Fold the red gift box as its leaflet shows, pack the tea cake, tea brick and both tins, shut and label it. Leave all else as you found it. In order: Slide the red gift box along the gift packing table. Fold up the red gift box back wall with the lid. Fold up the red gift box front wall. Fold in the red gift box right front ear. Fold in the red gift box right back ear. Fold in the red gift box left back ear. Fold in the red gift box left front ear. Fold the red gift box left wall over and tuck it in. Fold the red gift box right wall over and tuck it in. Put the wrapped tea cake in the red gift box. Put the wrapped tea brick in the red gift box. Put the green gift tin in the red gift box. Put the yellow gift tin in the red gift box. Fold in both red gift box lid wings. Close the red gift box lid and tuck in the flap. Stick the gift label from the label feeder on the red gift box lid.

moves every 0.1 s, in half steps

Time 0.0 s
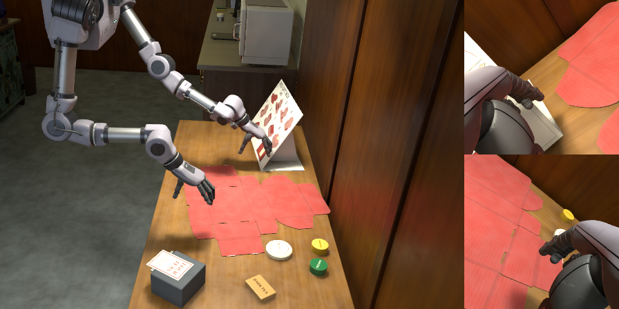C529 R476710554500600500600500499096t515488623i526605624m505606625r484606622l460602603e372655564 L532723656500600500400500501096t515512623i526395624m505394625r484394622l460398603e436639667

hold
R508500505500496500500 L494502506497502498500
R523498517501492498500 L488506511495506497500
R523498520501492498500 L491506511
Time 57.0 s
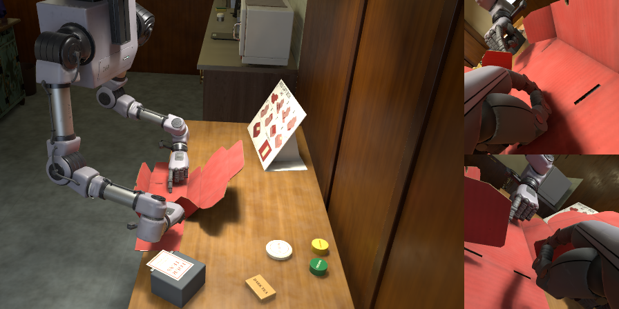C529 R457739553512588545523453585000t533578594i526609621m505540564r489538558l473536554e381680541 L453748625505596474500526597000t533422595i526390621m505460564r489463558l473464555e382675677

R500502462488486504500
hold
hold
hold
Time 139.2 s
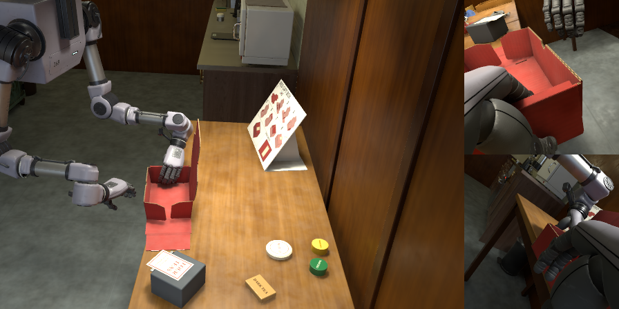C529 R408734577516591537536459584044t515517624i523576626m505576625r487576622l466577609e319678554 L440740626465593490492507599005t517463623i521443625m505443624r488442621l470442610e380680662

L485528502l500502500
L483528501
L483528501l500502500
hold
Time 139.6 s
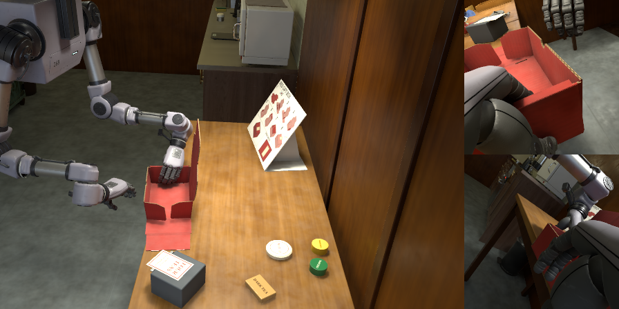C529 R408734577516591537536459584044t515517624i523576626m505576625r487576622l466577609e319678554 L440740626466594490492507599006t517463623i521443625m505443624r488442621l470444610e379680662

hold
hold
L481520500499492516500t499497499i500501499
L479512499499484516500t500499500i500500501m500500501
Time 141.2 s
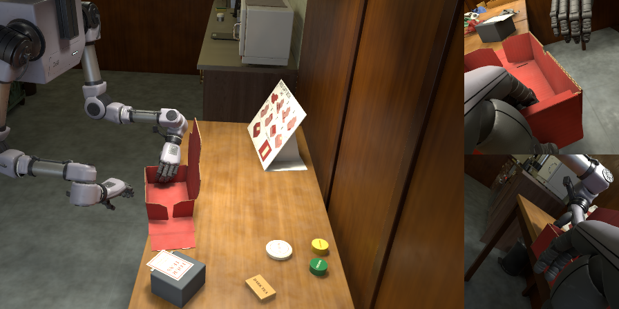C529 R406734577516591537536459584044t515517624i523576626m505576625r487576622l466577609e318678554 L436737626466593488484507598017t515469625i522438626m505437626r488436622l469440609e374681662

R483502501 Lt500494500i499506500m500506500r501506500l501504500
R488502500 Lt500495500i499506500m500506500r501506500
R496502500 Lt500495500i499506500m500506500r501506499l501504500
L502500504500506500500t500499499i500501499m500506499r501506499l501504500
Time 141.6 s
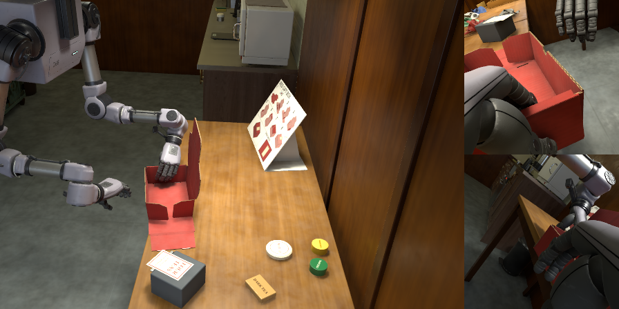C529 R404734577516591537536459584044t515517624i523576626m505576625r487576622l466577609e315677554 L437737625466593488485507599007t515465625i521443626m505443626r488443622l470444609e374681662

L506500506500514500500t500493498i500504499m500502499r501507500l501505500
L509500508500516500500t502481493i499510496m500504497
L507500507500516500500t503470487i499515494m500506496r500503499
L507500504500516500500t504468485i499516493m500507496r500506497
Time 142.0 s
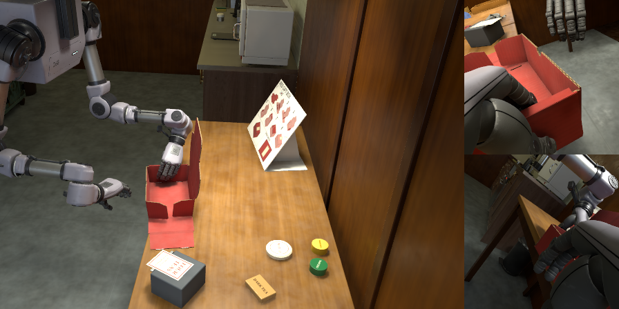C529 R404734577516591537536459584044t515517624i523576626m505576625r487576622l466577609e315677554 L438737627465593492495507600004t515463624i521444626m505445625r489447622l471448609e379680662

L507500504500516500500i499517492
L510500504500516500500r500504498
L510500504500516500500i499518492
Lt503470486
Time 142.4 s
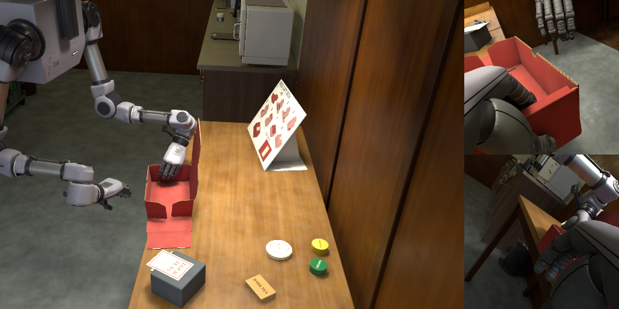C529 R404734577516591537536459584044t515517624i523576626m505576625r487576622l466577609e315677554 L440737628464593496507507599003t516463624i521443625m505445625r489448621l471449609e384679661

hold
hold
hold
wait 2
R502502501
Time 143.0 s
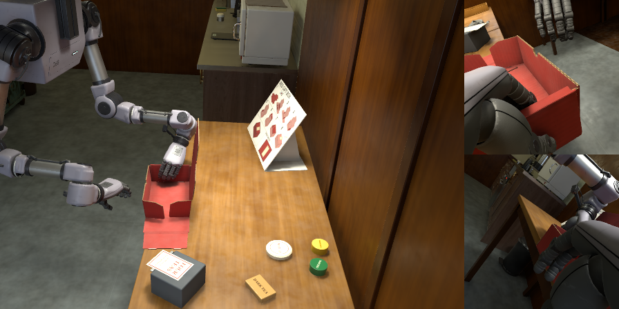C529 R404734577516591537536459584044t515517624i523576626m505576625r487576622l466577609e315677554 L440737628464593496508507599003t516463624i521443625m505445625r489448621l471449609e385679661

R503502502
hold
hold
hold
R509490494502504501500 Lt501481493i499511496m500504499r500502499
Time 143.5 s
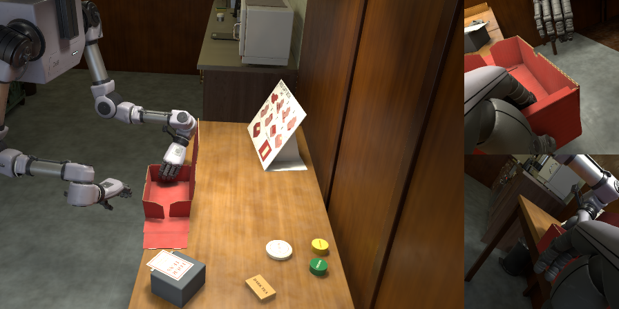C529 R405734577516591537536459584044t515517624i523576626m505576625r487576622l466577609e316677554 L440737628464593496508507599003t516463624i521443625m505445625r489448621l471449609e385679661

R524478485502508501500 Lt500497499i500502499m500501500r500501500
R544464469502512501500 L500500500t500501500i500499500m500499500r500499500l500499500
R560454458504516500500
R571456448503518502500 L500490500t500500499i500499500m500499500r500499500l500498500
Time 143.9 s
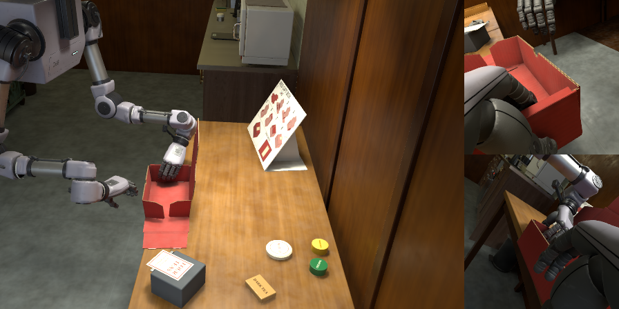C529 R411729573518591537542459581044t515517624i523576626m505576625r487576622l466577609e319677548 L440737628464593496508507599007t516465625i521442626m505444625r489447622l471448609e384679661

R576466444502520504500 L500480500i500499500m500499500r500498500
R580476442503520507500 L500466500498496496500t500503500i500496500m500496500r500496500l499496500
R579486444501520506500 L497456501494490491500t500507500i501492500m500492500r499491500l498492500
R582494443501520506500 L493446503489482484500t500510500i501490499m500489500r499491499l497488500
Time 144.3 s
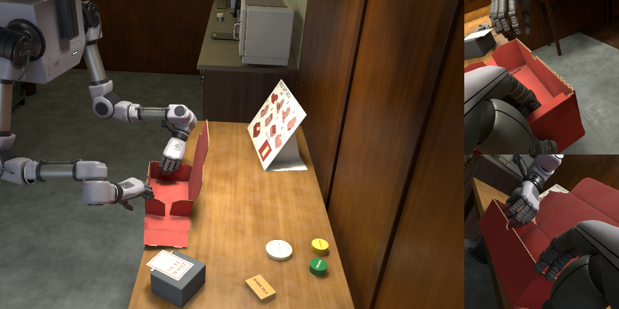C529 R428722561520591537554459573044t515517624i523576626m505576625r487576622l466577609e331678539 L440732628466594494506508600012t516467624i522439626m505441625r488444622l470445609e381680662

R581498447500520504500 L491440506485478479500t499511500i501490500m500488500r499491500l497484500
R583504451498522503500 L490436505482474476500t499510500i501490500m500489500r499489500l497488501
R586512458499522502500 L490438505482472476500t500511500i501490500m500489500r499487501l497487500
R589520469497520501500 L489450502485476479500t500511500i501490500m500489500r499487500l498490500
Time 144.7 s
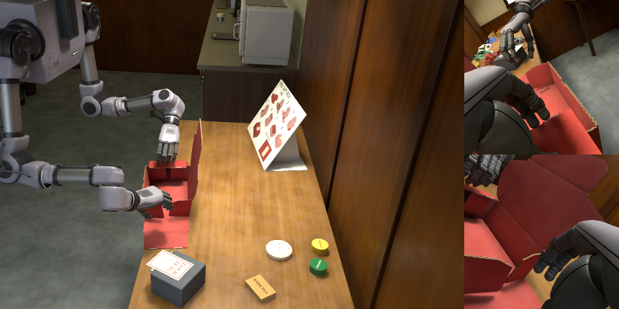C529 R448723548522591534567460563044t515517624i523576626m505576625r487576622l466577609e346678537 L439718628486597478489521597041t515481624i523424625m505425625r487428622l466427610e366682669

R595524478496520500500 L492462502487482482500t500508500r499489500l498491500
R595530489494520501500 L497480501492490490500t500504500
R593534495494518501500
R595534497494518501500
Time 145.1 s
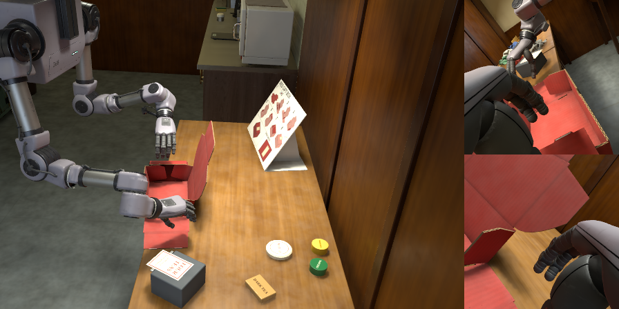C529 R468729545526592528576463553044t515517624i523576626m505576625r487576622l466577609e364677542 L438712628497596472483527595056t515489624i524418626m505418625r486418622l464417610e359682671

R590530496495516504500
R571522496495514504500
R547514497496510502500
R521508497
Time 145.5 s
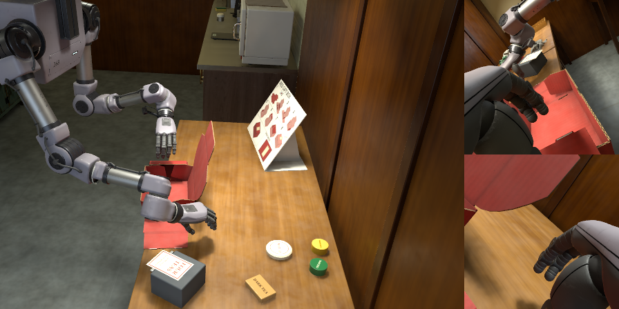C529 R483733544526594524582466546044t515517624i523576626m505576625r487576622l466577609e380672545 L438712628497596472483527595056t515489624i524418626m505417625r486417622l464417610e359682671

hold
R500500500498500499500
hold
R499500502
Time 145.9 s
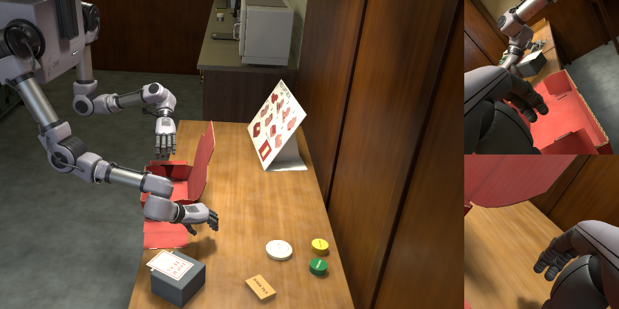C529 R484734543526594523582466546044t515517624i523576626m505576625r487576622l466577609e381671546 L438712628496596472483527595056t515489624i524418626m505417625r486417622l464417610e359682671

R492498505498494499500
R483494508498488496500
R473490513495478492500
R464484520492468490500
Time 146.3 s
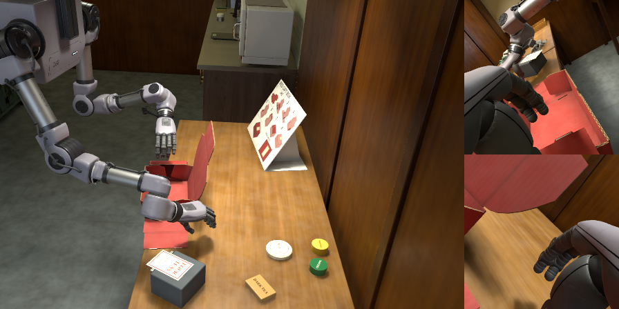C529 R481732545527593523576465554044t515517624i523576626m505576625r487576622l466577609e379672545 L438712628496596472483527595056t515489624i524418626m505417625r486417622l464417610e359682671

R459482524493466488500
R462482523495466490500
R462482526495464490500
R467478526494464487500
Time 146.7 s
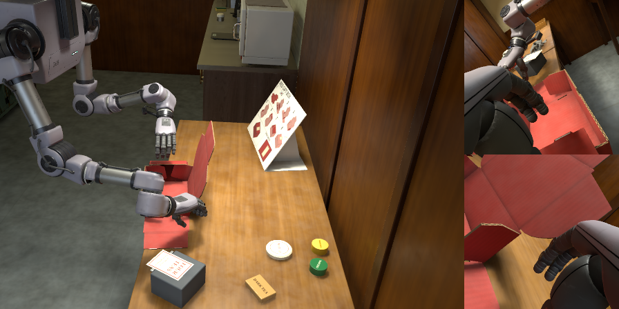C529 R473729550528593525560463571044t515517624i523576626m505576625r487576622l466577609e373674544 L438712628496596472483527595056t515489624i524418626m505417625r486417622l464417610e359682671

R470476528494466487500
R472474529495466485500 L499500502
R474472533495466485500 L501502503498500499500
R476472534497466486500 L498504506496500500500
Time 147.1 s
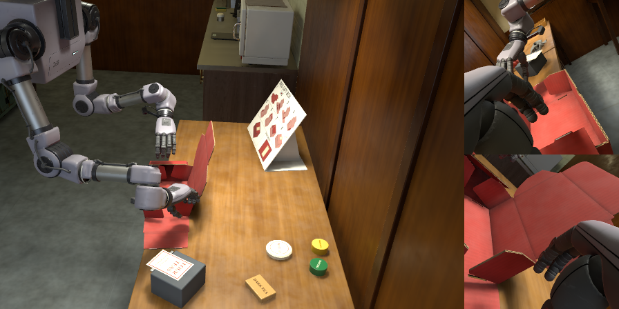C529 R467724556532591528535461585044t515517624i523576626m505576625r487576622l466577609e371676545 L438712628496596471483528595056t515489624i524418626m505417625r486417622l464417610e359682672

R479472536497466486500 L498508511492502497500
R480472535494464487500 L498510515490504496500
R481476533493466488500 L497512519487504494500
R485480531493468488500 L497514524484506495500
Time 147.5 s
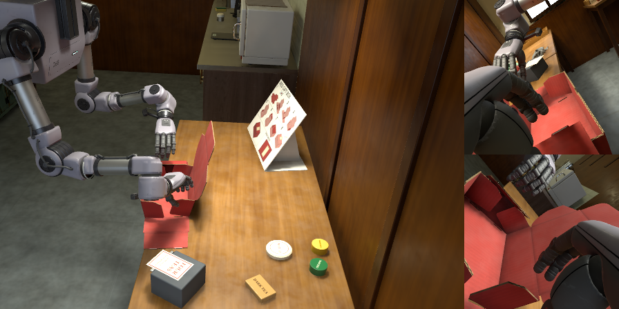C529 R462717564533588533505463593044t515517624i523576626m505576625r487576622l466577609e371676548 L438714631498594465486535593056t515489624i524418626m505417625r486417622l464417610e358682681

R494504525497480493500 L496516526483506496500
R505528515 L496516526484506495500
R508546510 L496514521484504495500
R508548510 L496512517488502497500
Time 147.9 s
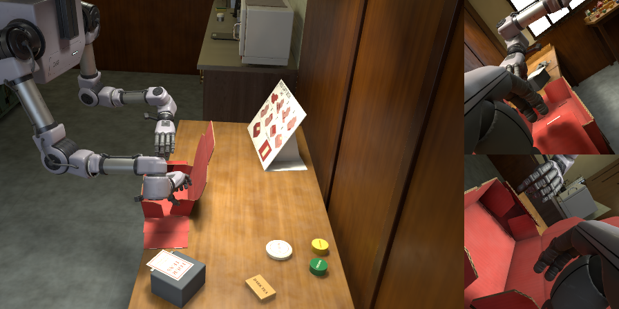C529 R462721568533588535496464593044t515517624i523576626m505576625r487576622l466577609e374675551 L437717636500589454491546588056t515489624i524418626m505417625r486417622l464417610e359679694

R509544508 L499508513492502497500
R507534507 L500504507494502498500
R505520503 L501502503
R502506501
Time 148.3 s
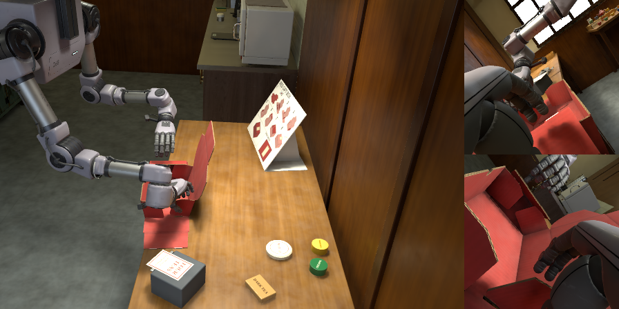C529 R463729570533588535496464593044t515517624i523576626m505576625r487576622l466577609e378674552 L437719638500587450493550586056t515489624i524418626m505417625r486417622l464417610e359678698

hold
hold
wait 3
L498498499
hold
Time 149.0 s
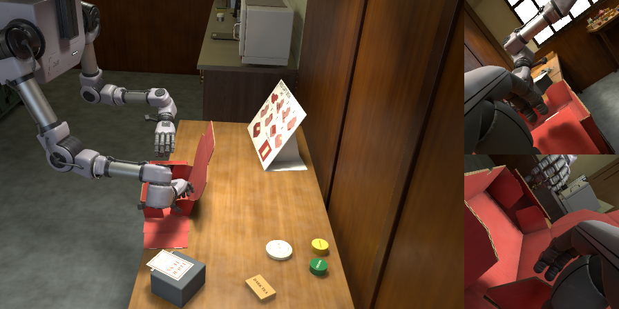C529 R463729570533588535496464593044t515517624i523576626m505576625r487576622l466577609e378674552 L437718637500587450493550586056t515489624i524418626m505417625r486417622l464417610e359678698

hold
hold
R497500501t500504500i500496500m500497500r500496500l501495500
R496500502t500505500i499494500m500495500r501494500l501493500
R495500504t500505500
